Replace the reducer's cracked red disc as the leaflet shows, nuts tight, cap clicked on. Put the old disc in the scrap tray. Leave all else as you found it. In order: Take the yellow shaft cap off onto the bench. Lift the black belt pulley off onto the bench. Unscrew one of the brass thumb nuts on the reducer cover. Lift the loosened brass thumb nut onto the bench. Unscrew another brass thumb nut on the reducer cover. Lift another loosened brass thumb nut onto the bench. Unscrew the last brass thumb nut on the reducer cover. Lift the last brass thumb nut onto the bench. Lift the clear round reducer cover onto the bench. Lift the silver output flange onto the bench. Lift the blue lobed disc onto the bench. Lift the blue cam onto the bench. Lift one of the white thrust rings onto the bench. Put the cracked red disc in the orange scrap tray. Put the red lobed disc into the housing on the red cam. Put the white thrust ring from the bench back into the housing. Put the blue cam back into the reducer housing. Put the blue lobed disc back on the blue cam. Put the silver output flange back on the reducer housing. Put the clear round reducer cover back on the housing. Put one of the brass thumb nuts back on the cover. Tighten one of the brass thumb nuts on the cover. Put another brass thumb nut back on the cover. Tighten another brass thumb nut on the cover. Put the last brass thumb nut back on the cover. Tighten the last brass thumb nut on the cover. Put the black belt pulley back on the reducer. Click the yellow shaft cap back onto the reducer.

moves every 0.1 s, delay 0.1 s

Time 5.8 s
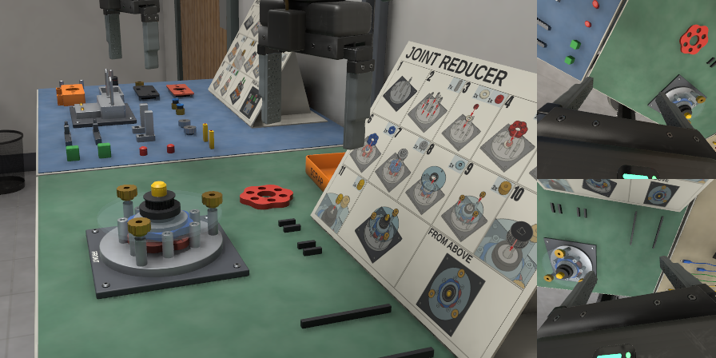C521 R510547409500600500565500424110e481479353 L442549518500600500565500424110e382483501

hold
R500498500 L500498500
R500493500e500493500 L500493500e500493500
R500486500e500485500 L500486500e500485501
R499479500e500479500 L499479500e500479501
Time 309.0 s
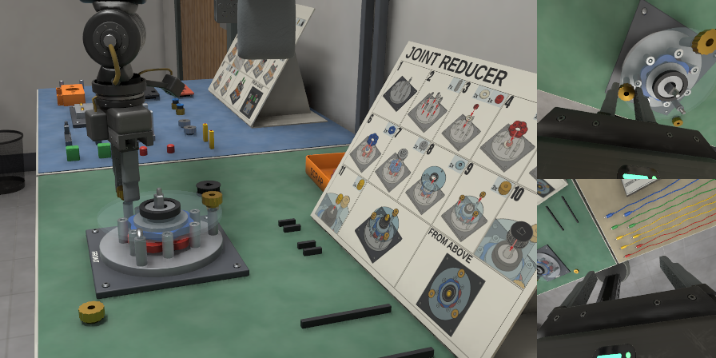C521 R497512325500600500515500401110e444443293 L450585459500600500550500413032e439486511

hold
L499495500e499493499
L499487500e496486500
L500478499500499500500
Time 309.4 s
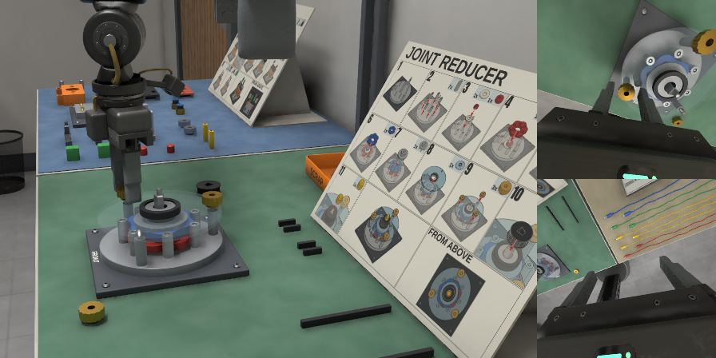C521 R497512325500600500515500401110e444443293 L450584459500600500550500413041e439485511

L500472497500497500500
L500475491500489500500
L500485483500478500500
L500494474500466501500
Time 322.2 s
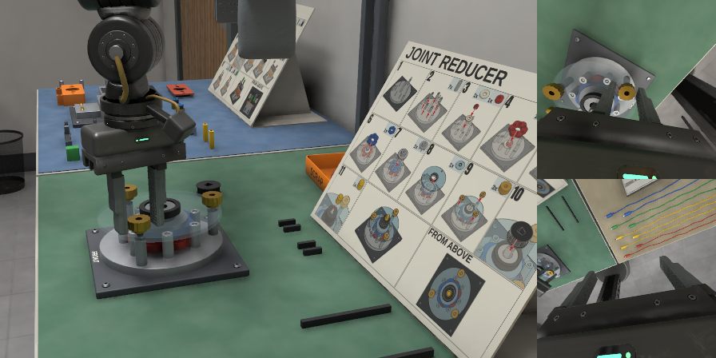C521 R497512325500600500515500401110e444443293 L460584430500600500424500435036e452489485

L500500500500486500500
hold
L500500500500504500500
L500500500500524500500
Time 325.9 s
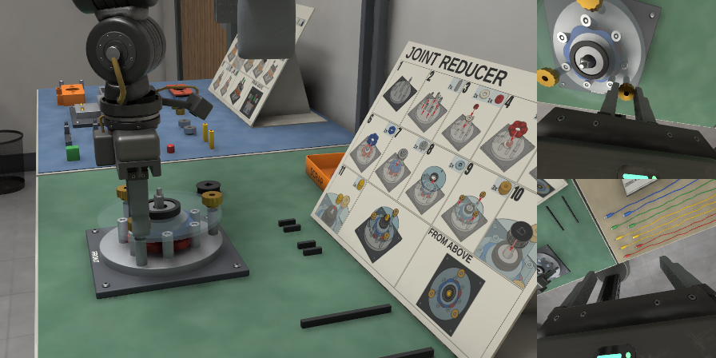C521 R497512325500600500515500401110e444443293 L460584430500600500529500404026e450471473

L500500500500496500500
L500500500500478500500e500500500
L500500500500459500500
L499499501500449500500
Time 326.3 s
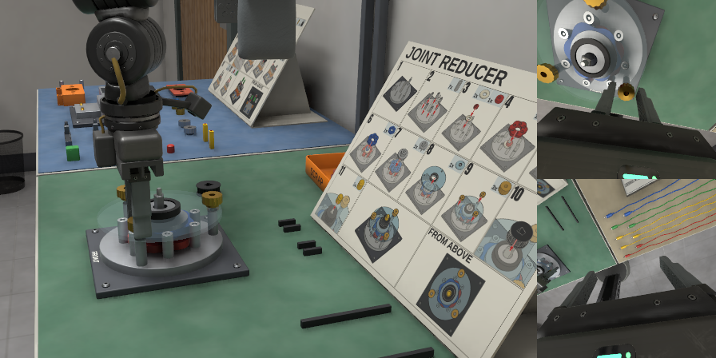C521 R497512325500600500515500401110e444443293 L460584430500600500541500409036e450471473

L499500501500446500500
L500500500500445500500
L500500500500446500500e501506503
L500500500500447500500
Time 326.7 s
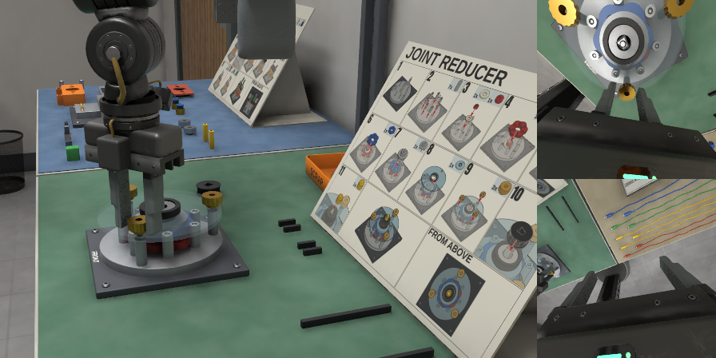C521 R497512325500600500515500401110e444443293 L460584430500600500592500462036e450474476

L500500500500445500500
L500500500500445500500
L500500500500446500500e501505502
L500500500500446500500
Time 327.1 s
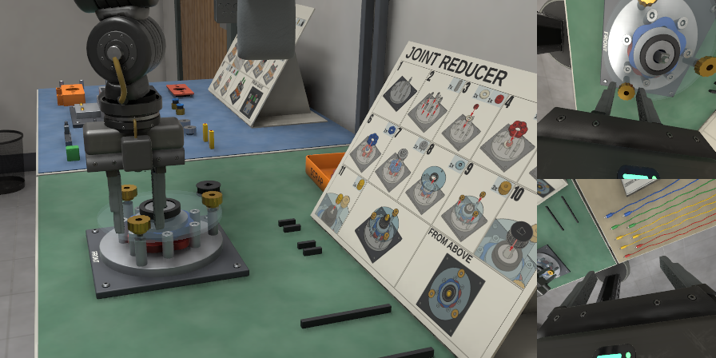C521 R497512325500600500515500401110e444443293 L460584430500600500593500538036e451477479

L500500500501446500500
L499500500501446500500
L500500500500447500500e501505503
L500500500500446500500
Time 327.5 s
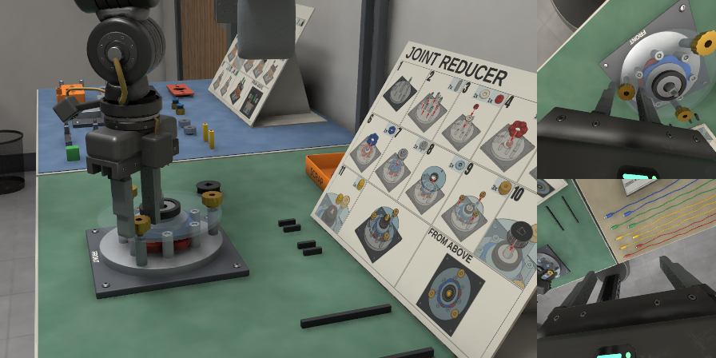C521 R497512325500600500515500401110e444443293 L460584430500600500540500592036e451479480

L499500500500446500500
L499500500500446500500
L500500500500446500500e501506503
L500500500500446500500
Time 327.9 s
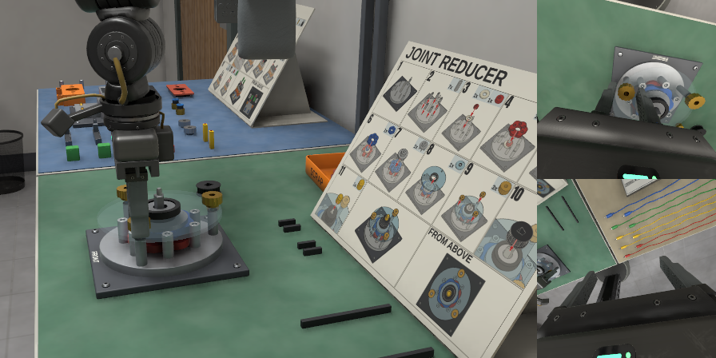C521 R497512325500600500515500401110e444443293 L460584430500600500464500593036e452482482

L500500500500447500500
L500500500500446500500
L500500500501445500500e501504501
L499500500501446500500
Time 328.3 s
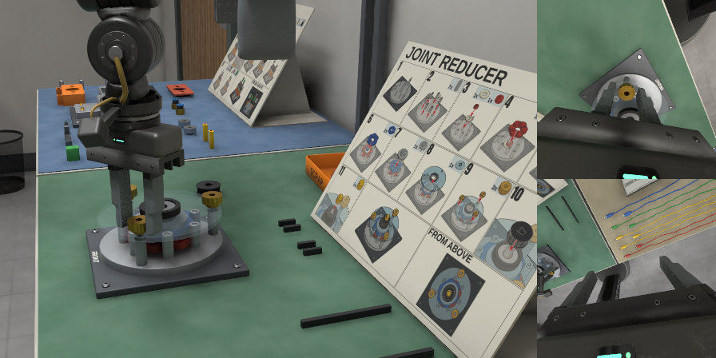C521 R497512325500600500515500401110e444443293 L460584430500600500409500541036e452485483

L500500500500447500500
L500500500500446500500
L500500500500445500500e500504502
L500500501500446500500
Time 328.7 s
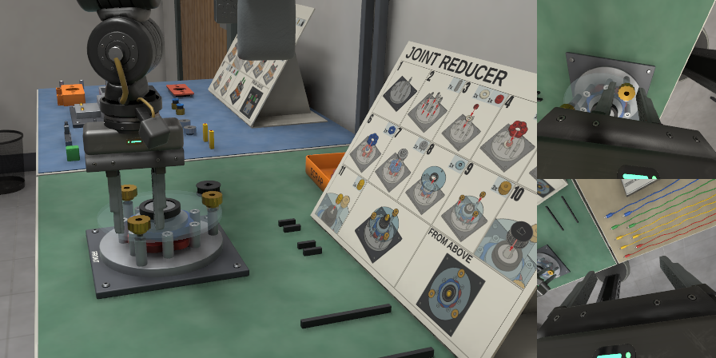C521 R497512325500600500515500401110e444443293 L460584430500600500406500466036e452488484

L500500500500450500464
L499500500500468500500
L500500500500487500500
hold
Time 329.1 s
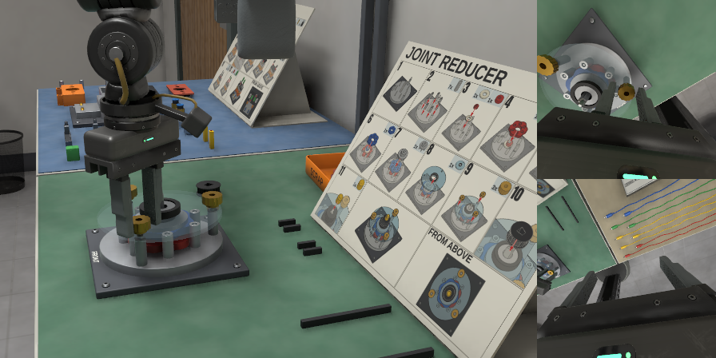C521 R497512325500600500515500401110e443443293 L460584430500600500444500417036e452490485

hold
hold
L500500500500504500500
L500500500500523500500
